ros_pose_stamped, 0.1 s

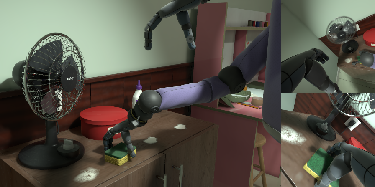R 588 -264 827, -1 0 -100, 82 -57 -1, 83, tips 17 -9 104, 26 90 107, 7 90 107. L 470 -79 1184, 0 0 -100, -100 0 0, 83, tips 17 11 104, 26 -92 107, 7 -92 107. Camera 573 556 1225, -6 -97 -24, -100 5 2
right_pose: {position: {x: 0.5879, y: -0.2643, z: 0.8275}, orientation: {x: -0.887, y: -0.462, z: 0.003, w: 0.004}}
right_gripper: {position: 0.0826}
right_thumb: {thumb_x: 0.0168, thumb_y: -0.0091, thumb_z: 0.1045}
right_index: {index_x: 0.0263, index_y: 0.0901, index_z: 0.1066}
right_middle: {middle_x: 0.0072, middle_y: 0.0901, middle_z: 0.1066}
left_pose: {position: {x: 0.4703, y: -0.0789, z: 1.1842}, orientation: {x: 0.707, y: -0.707, z: -0.001, w: 0.000}}
left_gripper: {position: 0.0826}
left_thumb: {thumb_x: 0.0167, thumb_y: 0.0108, thumb_z: 0.1042}
left_index: {index_x: 0.0263, index_y: -0.0918, index_z: 0.1066}
left_middle: {middle_x: 0.0072, middle_y: -0.0918, middle_z: 0.1066}

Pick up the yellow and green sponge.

right_pose: {position: {x: 0.5875, y: -0.2645, z: 0.8274}, orientation: {x: -0.887, y: -0.461, z: 0.003, w: 0.004}}
right_gripper: {position: 0.0630}
right_thumb: {thumb_x: 0.0168, thumb_y: 0.0039, thumb_z: 0.1055}
right_index: {index_x: 0.0263, index_y: 0.0781, index_z: 0.1066}
right_middle: {middle_x: 0.0072, middle_y: 0.0781, middle_z: 0.1066}
